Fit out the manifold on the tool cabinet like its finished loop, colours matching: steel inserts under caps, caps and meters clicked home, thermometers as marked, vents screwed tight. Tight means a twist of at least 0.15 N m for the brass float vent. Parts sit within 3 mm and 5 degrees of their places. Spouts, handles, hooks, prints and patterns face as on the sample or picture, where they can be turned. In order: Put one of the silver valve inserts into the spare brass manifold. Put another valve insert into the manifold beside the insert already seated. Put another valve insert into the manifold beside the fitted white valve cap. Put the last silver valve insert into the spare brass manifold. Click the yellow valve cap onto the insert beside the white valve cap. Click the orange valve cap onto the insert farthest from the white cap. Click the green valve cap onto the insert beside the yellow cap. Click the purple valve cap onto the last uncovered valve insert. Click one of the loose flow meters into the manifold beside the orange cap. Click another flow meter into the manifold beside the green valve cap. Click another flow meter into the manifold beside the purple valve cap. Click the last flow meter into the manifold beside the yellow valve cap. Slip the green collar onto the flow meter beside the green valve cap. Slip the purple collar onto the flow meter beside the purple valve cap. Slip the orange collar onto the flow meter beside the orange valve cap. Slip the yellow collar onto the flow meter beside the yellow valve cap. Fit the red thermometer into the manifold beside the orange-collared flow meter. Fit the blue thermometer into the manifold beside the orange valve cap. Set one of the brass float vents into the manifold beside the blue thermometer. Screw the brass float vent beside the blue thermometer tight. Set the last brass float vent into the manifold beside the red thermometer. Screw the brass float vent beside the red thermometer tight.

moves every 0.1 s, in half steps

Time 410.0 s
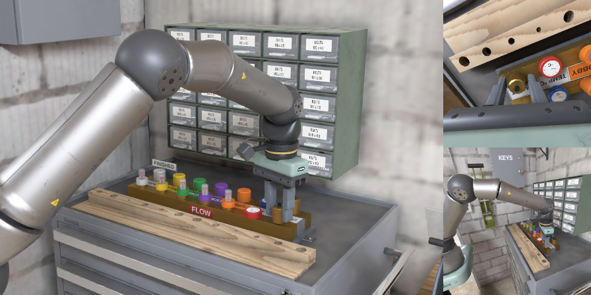C516 R528612511500600500439500579037e474525444

hold
R500500500500500500495
hold
R500500500500500500495
hold
R500500500500500500495
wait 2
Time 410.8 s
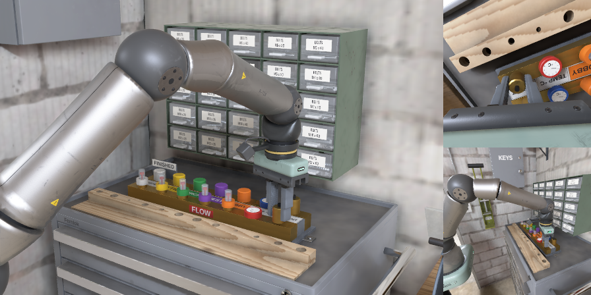C516 R528612511500600500439500579027e474525444

R500500500500546500500
R500500500500592500500
R500500500500606500500
R500500500500608500500
R500500500500608500500
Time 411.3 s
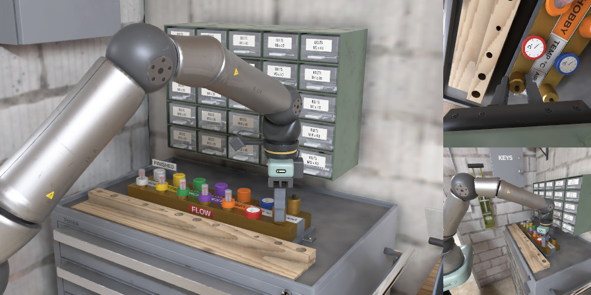C516 R528612511500600500520500598027e470524449

R500500500501608498500
R500500500501608498500
R500500500501608498500
R500500500501608498500
R500500500501608498500
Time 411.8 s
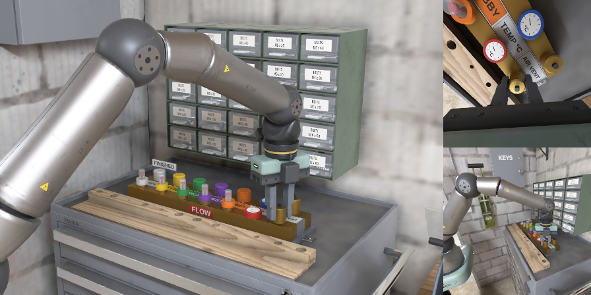C516 R529612511500600499594500534027e466522454

R500500500501608498500
R500500500501608498500
R500500500501608498500
R498500499501608498500
R498500499501608498500
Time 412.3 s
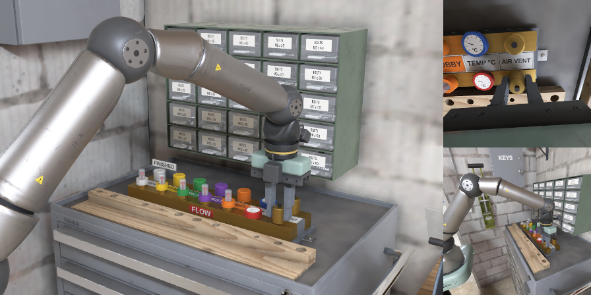C516 R529612511500600500578500437027e461522460

R498500499501608498500
R498500499501608498500
R498500499501608498500
R498500499500608500500
R498500499500608500500
